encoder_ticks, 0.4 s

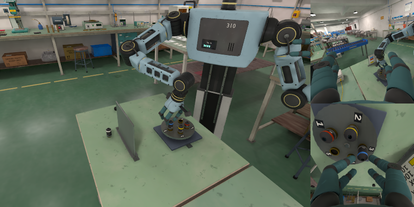R joints 63 32 -94 112 -114 99 -75, 330 -127 102, -11 -28 -95, 93 -38 0, 28, tips 18 -22 131, 19 22 131, -19 22 131, -19 -22 131. L joints -1 22 61 135 -57 99 -128, 309 290 476, 49 -87 -7, -87 -48 -16, 112, tips 19 66 131, 19 -66 131, -19 -66 131, -19 66 131. Torso joints 795. Base. Camera 975 134 596, -76 -40 -51, -47 88 2
2760,2416,981,3321,747,3178,1190,28,18,-22,131,19,22,131,-19,22,131,-19,-22,131,2035,2298,2741,3580,1395,3174,595,112,19,66,131,19,-66,131,-19,-66,131,-19,66,131,795,0,0,2048

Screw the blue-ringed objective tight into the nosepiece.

2863,2428,827,3431,593,3083,671,28,18,-22,131,19,22,131,-19,21,131,-19,-21,130,2035,2298,2740,3580,1395,3173,595,112,19,66,131,19,-66,131,-19,-66,131,-19,66,131,795,0,0,2048
